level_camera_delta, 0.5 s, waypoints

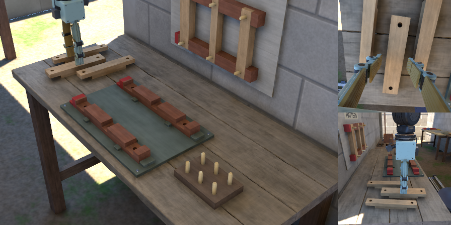R -375 822 1595, 0 100 0, 57 0 -82, 72. Camera 1693, 0 57 82, 100 0 0

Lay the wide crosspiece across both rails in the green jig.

R501537499
